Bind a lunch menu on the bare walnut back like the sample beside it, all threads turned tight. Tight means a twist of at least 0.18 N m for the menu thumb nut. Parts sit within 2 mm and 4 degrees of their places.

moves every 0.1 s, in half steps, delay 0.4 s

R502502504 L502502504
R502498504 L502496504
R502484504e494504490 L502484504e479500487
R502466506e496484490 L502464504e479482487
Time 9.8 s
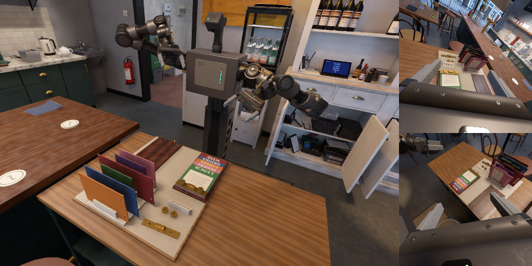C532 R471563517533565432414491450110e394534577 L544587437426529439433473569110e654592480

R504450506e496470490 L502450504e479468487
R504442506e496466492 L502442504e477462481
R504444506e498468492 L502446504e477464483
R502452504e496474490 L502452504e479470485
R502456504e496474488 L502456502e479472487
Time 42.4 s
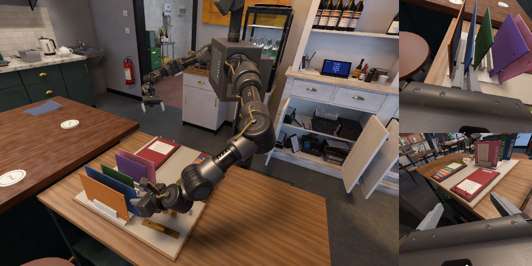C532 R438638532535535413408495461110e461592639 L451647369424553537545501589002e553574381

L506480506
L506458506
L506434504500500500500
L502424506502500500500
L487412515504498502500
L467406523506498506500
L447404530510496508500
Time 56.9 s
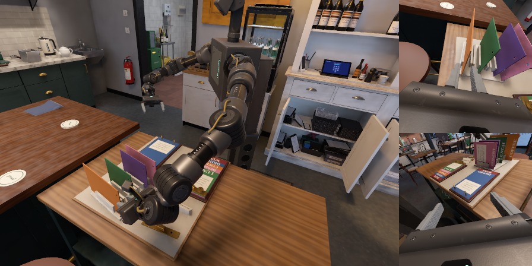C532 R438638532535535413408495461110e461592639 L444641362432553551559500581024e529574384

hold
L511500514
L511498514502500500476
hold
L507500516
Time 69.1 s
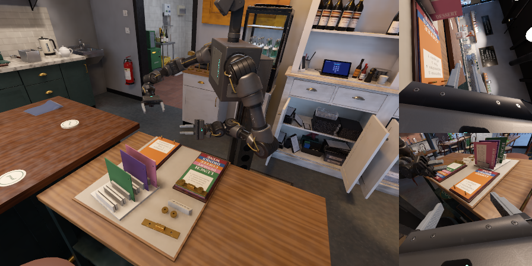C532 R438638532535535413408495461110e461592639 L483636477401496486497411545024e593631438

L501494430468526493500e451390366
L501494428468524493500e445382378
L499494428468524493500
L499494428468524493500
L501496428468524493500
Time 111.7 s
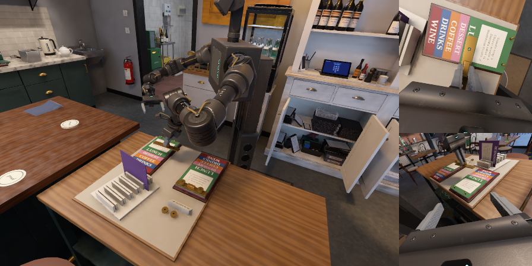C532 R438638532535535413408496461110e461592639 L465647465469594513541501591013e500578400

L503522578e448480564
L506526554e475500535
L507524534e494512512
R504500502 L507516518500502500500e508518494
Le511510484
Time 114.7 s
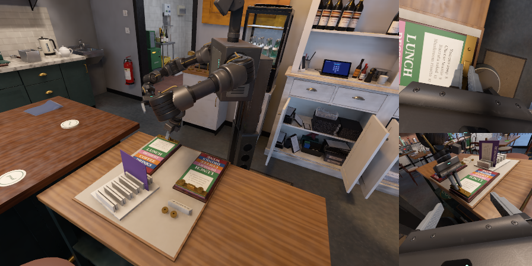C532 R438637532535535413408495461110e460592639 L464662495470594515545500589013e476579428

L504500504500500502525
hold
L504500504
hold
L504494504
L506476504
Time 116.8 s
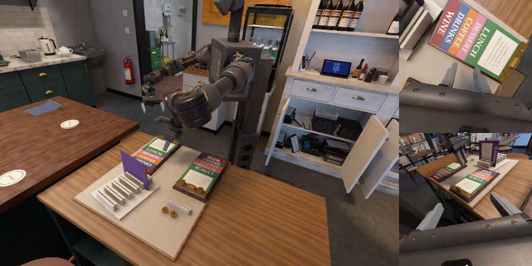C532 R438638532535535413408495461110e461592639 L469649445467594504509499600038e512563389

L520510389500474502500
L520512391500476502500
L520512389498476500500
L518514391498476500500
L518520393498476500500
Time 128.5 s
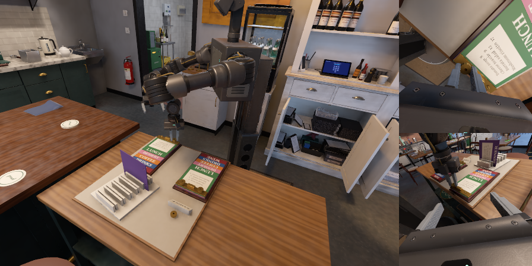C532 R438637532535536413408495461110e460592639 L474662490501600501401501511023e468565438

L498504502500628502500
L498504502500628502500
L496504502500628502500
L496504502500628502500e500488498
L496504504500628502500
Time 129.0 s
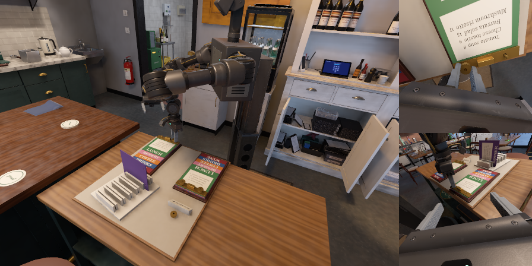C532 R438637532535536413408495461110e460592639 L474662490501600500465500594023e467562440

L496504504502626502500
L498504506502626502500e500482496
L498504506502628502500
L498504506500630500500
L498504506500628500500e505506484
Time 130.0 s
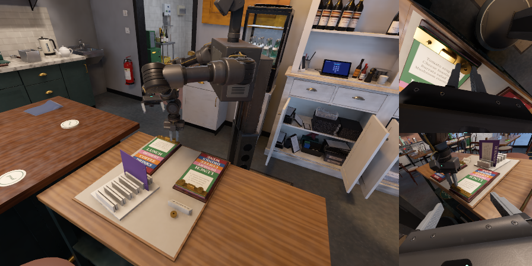C532 R438638532535536413408496461110e460592639 L474662489500600499597500475023e465556444

hold
hold
hold
L502500502 B500500500
hold
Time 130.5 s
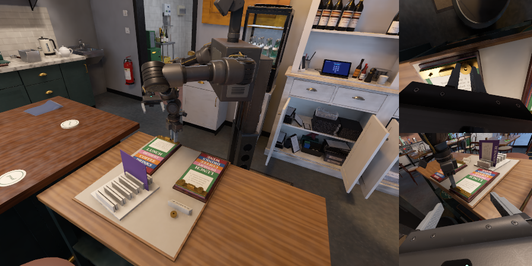C532 R438638532535536413408496461110e460592639 L474662490500600499559500419023e465555445

hold
hold
R504500502 L502502504500498500510
L502504504500488500507
L502504506500448500500
R502502504 L502504504500406500500
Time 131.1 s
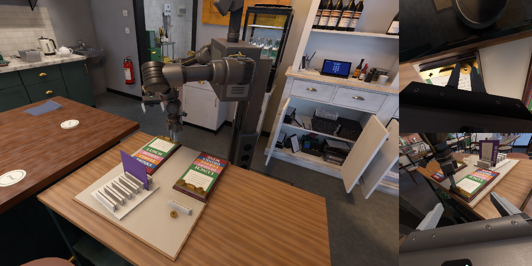C532 R438638532535536413408496461110e460592639 L474662490500600500559500419023e465555444

L504502504500378500500
L504500502500374500500e509514482
L504500504500372500500
L504500502500374500500
L504502504500372500500
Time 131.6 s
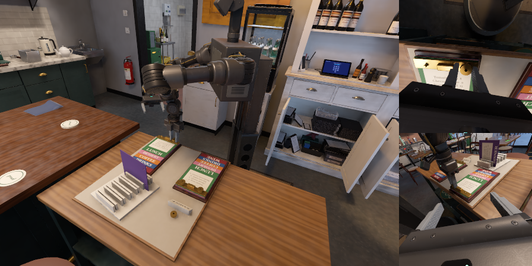C532 R438638532535536414408496461110e460592639 L474663490500600500592500462030e466558443

L502502502498374500500e507512482
L502502504498374500500
L502500504498372500500
L502500504500372500500
L502500502500374500500e509510482
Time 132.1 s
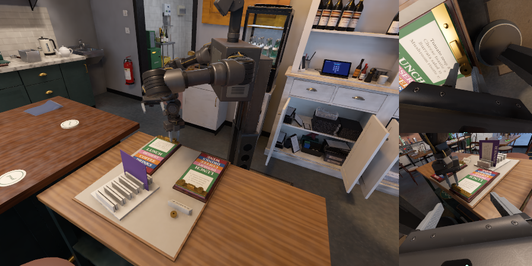C532 R438637532535536414408496461110e460592639 L474663490501600500576499565030e467561440

L504502502500374500500
L504500502498374500500
L504500504498372500500
L502500504498372500500e507510484
L502502504500374500500
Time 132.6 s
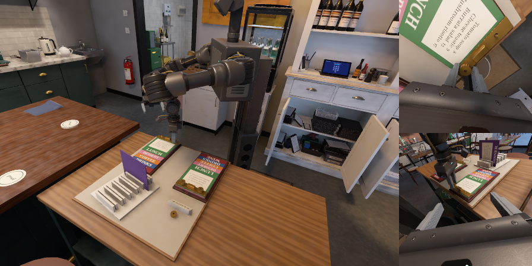C532 R438638532535536414408496461110e460592639 L474662490501600501476500597030e468564438

L502500504500372500500
L504500502500372500500
L502500502500372500500e504494490
L502502502500372500500e500486496
L502500504500372500500
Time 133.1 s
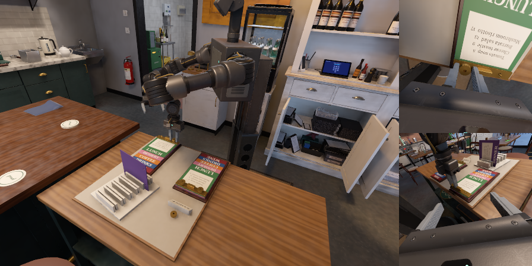C532 R438638533535536413408496461110e460592639 L474662490500600501403500522030e469568437

L504502504500374498500
L504500504500380498470e507506486
R504500500 L504502500498420500500
L502500502498472500500
L502500502500540500500
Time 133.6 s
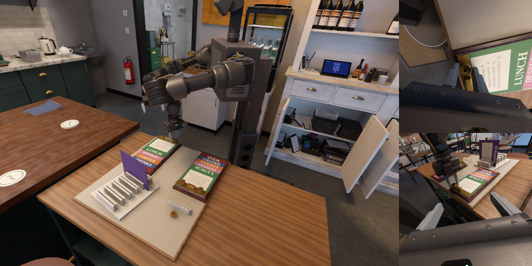C532 R438638533535536413408496461110e460592639 L474662490500600501437500423030e470569436

L502500502500594500500
L502500502500624502500
L502500502500628502500
L502500502500628502500e500484496
L502500502498630500500
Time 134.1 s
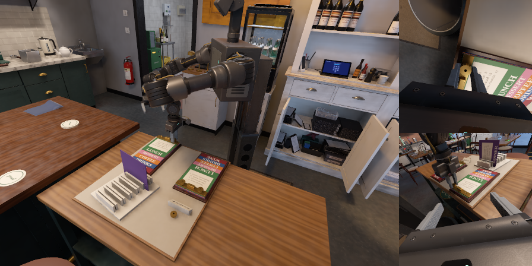C532 R438637532535536413408496461110e460592639 L474663490500600501440501420025e469568437

L502500502498628502500
L502500502500630502500e500484494
L502500502500628500500
L502500502500630502500
L502500502500630502500e500486496
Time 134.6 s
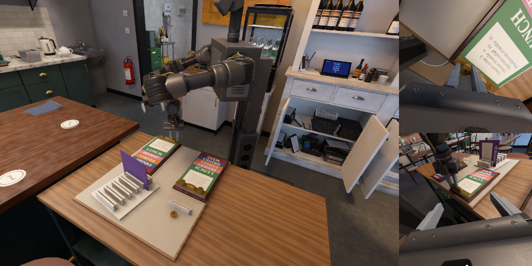C532 R438637532535536413408496461110e460592639 L474663490501600501402500518025e468565438

L502500502500628502500
L502500502500630502500
L502500502500628500500e498480498
L502500502500630500500
L502500502500630500500
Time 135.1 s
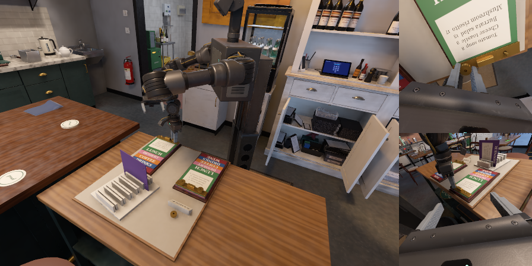C532 R438638532535536413408496461110e460592639 L474663490501600500473500596025e467561440

L502500502500630500500
L502500502500628500500e500486496
L502500502500630500500
L502500502500628500500e505502480
L502500502500628500500
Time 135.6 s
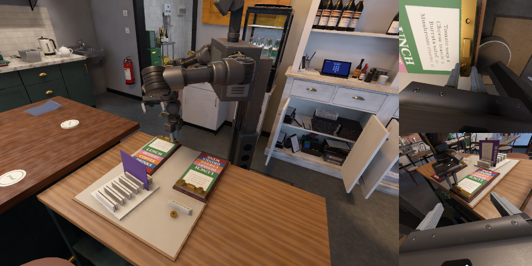C532 R438638532535536413408496461110e460592639 L474663490500600499582500557025e466558443

L502500502500628500500
L502500502500630500500
L502500502500620500500
L502500502500580500500
L502500502500534500500
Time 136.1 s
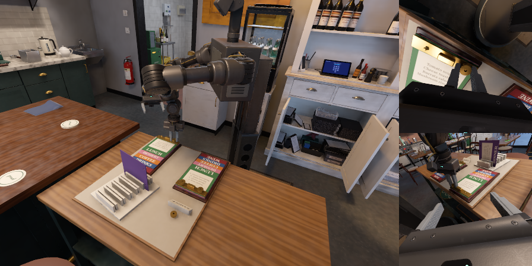C532 R438637532535536413408496461110e460592639 L474663490500600499592500462025e465557444

hold
hold
L502500502500498500510
L502500502500488500505
L502500502500446500500e506502488
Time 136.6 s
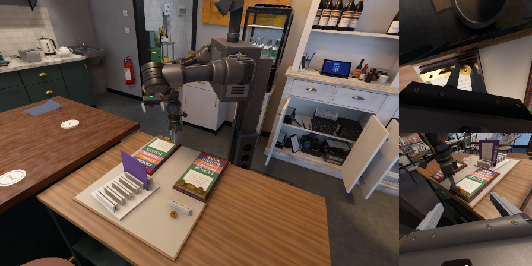C532 R438638532535536413408496461110e460592639 L474663490500600500556500417025e465556444

L502500504500404500500
L502500504500378500500
L504500504500372500500
L504500502500372500500e509514480
L504500504500374500500
L504500502500372500500
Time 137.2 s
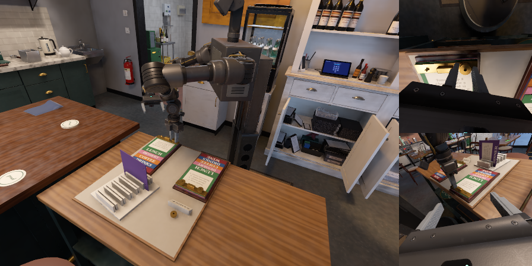C532 R438637532535536413408496461110e460592639 L474663490500600500586500449030e465557443

L504500504500378500500
L502502502498404500500e505508486
L502502504498436500500
L502500504498454500500
L504500504500458500500
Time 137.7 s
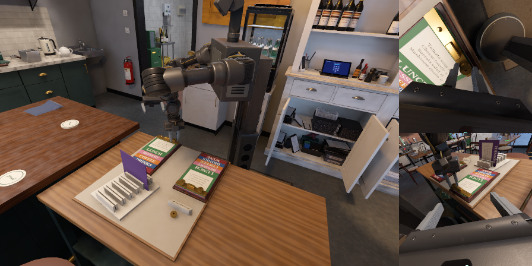C532 R438637532535536413408496461110e460592639 L474662490500600500584500554030e467561440

L504500502500458500500
L504502502500454500500
L502500502500426500500
L502500504500396500500e507506486
L502500504498378500500
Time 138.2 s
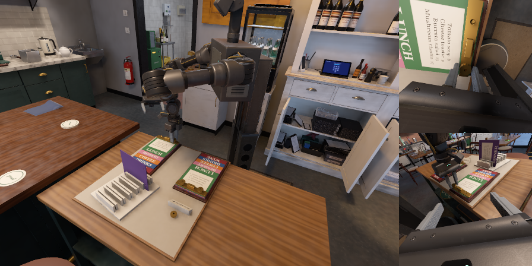C532 R438637532535536413408496461110e460592639 L474662490501600500545500589030e467562440

L502502504498374500500
L504502502500374500500
L504500502500372500500
L504500502500374500500e509512484
L502500504498374500500
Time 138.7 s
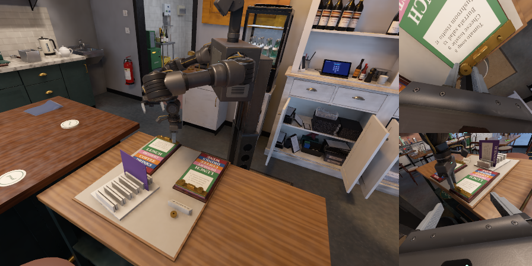C532 R438637532535536413408496461110e460592639 L474662490501600500468500595030e468564439

L502500504498372500500
L502500506500372500500
L504502502500374500500e504492488
L502502502500374500500e500484494
L502500502500372500500
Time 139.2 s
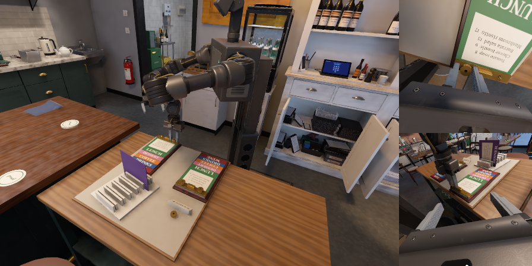C532 R438637532535536413408496461110e460592639 L474662490500600500400500503030e469568437

L504500504500380500470
L504500504500418500500
L504500502500472500500
L502500502500540500500e502488492
L502500502500594500500
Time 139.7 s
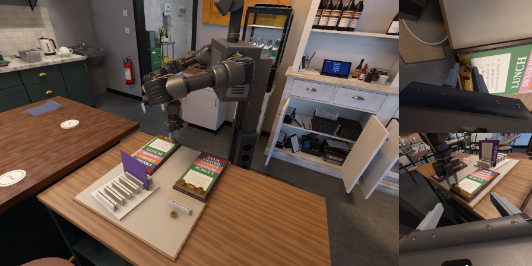C532 R438638532535536413408496461110e460592639 L474663490499600501442500418030e469569437

L502500502500624500500
L502500502500630500500
L502500502500630500500e500484496
L502500504500628500500
L504500504500628500500
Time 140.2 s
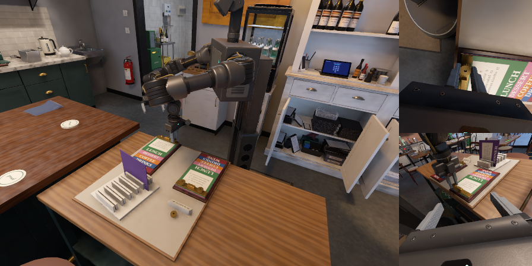C532 R438638532535536413408496461110e460592639 L474663490500600501430500429024e469567437

L504500504500628500500e498482498
L504500504500630500500
L504500504500628502500
L504500502500630502500
L504500502500628502500e500486500
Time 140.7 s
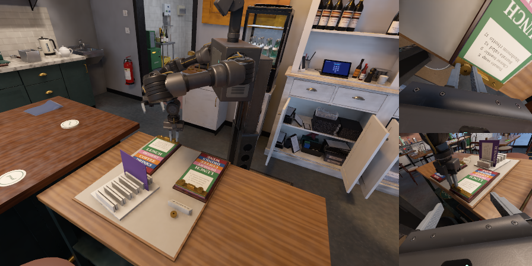C532 R438638532535536413408496461110e460592639 L474663490501600501405500532024e468563439

L504500502500628500500
L504500502500628500500
L504500502500630500500e500484498
L504500502500630500500
L504502502500630500500
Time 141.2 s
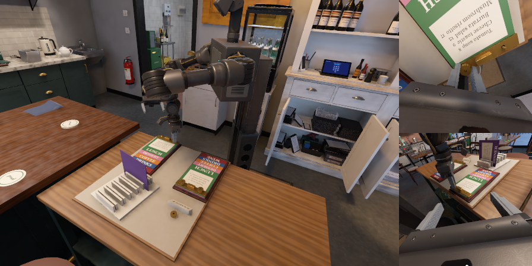C532 R438638532535536413408496461110e460592639 L473663490500600500487500599024e466560441

L504502502500630500500
L504502500500630500500e505504486
L504502500500628500500
L504502500500628500500
L504502500500630500500
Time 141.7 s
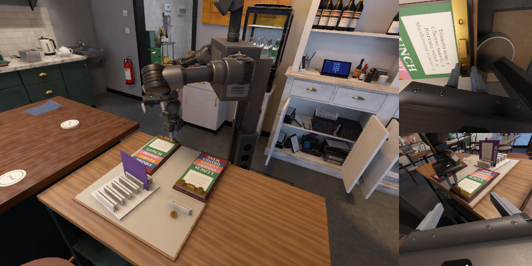C532 R438638532535536413408496461110e460592639 L474663490500600500583500555024e465557444

L502502500500630500500e507508482
L502502500498620500500
L502502500500578502500
L502502500500534502500
hold
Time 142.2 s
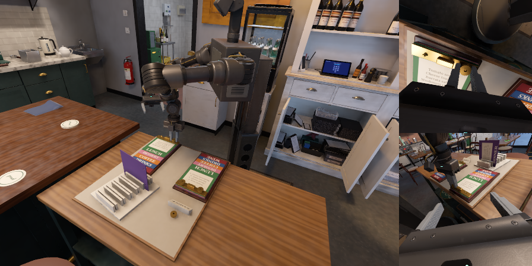C532 R438637532535536413408496461110e460592639 L474663490500600500586500449024e465556443

L502500502498500500500
hold
hold
hold
L502500502498496500510
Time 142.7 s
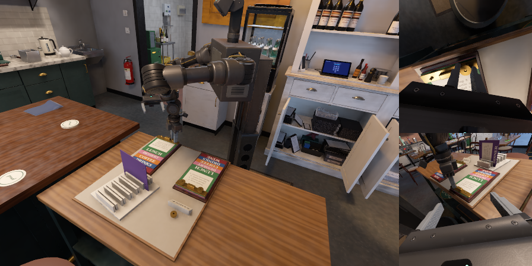C532 R438637532535536413408496461110e460592639 L474663490500600500554501416024e465557443

L502500502498488500506
L502500502500448500500
L502500502500404500500
L502500502500378500500
L504500504500374500500
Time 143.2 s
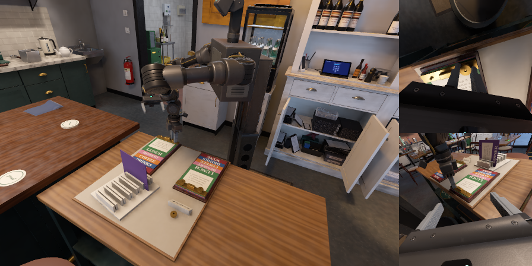C532 R438637532535536413408496461110e460592639 L474663490500600500555500417024e465557443

L504502502498372500500
L504502502498372500500
L504502504500374500500e507508482
L502500504500374500500
L502500504500372500500
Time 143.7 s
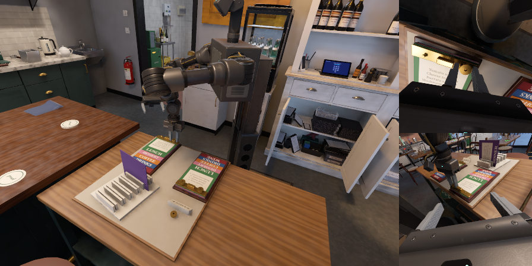C532 R438638532535536413408496461110e460592639 L474663490500600500599500489030e467561441

L504502502500374500500
L504500502500372500500
L502500504500372500500
L502500504498374500500e507512484
L504502504498374500500
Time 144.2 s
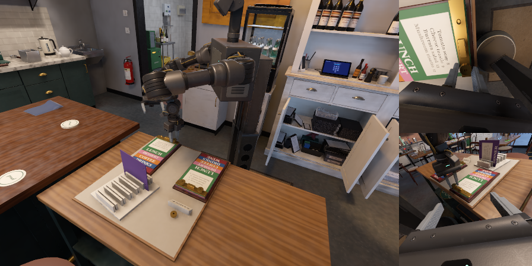C532 R438638532535536413408496461110e460592639 L474663490500600500555500584030e468564439

L504500504500374500500e507506486
L504500504500372500500
L502500502500374500500
L502502502500372500500e504496490
L502502502500374500500
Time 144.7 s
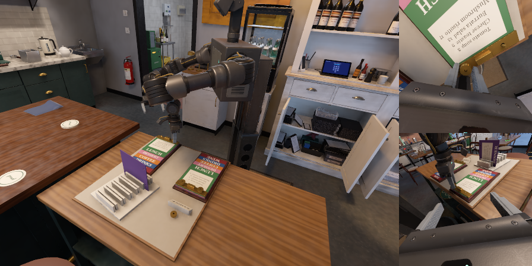C532 R438638532535536413408496461110e460592639 L474663490500600500450500587030e469568437

L502500504500374500500e504496490
L504500504500374498500
L504500502500374498500
L504500502500372500500e502492494
L502500502498380500470
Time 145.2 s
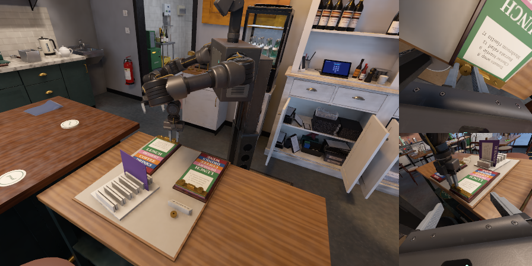C532 R438638532535536413408496461110e460592639 L474663490500600501400500495030e469568437

L500500504498420500500
L502502504500472500500e506500488
L504500504500540500500
L504500502500594500500
L504500502500622500500e500484496
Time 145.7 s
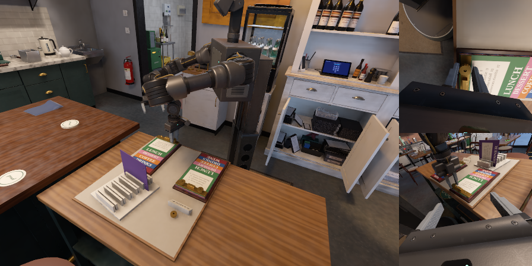C532 R438638532535536413408496461110e460592639 L474663490500600500456500410030e469568437

L504500502500630500500
L504500502500628500500
L504500502500630500500
L504500502500628500500e500486498
L504500502500628500500
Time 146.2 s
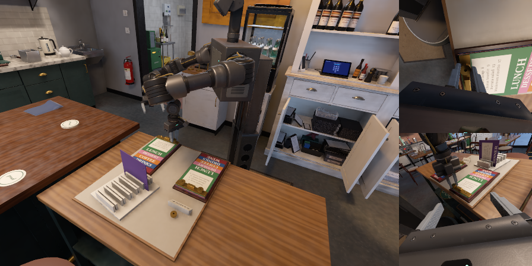C532 R438637532535536413408496461110e460592639 L474663490500600501414500449023e468565438

L504502502500628500500e498482500
L504502502500628500500
L504502502500630500500
L504502502500630500500
L504502502500630500500e498484498
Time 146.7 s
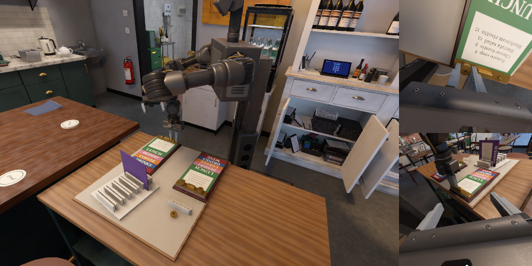C532 R438638532535536413408496461110e460592639 L474663490501600500423500564023e467562440

L504502502500628500500
L504502502500628500500
L504502502500628500500
L504502502500628500500e503500486
L504502502500630500500
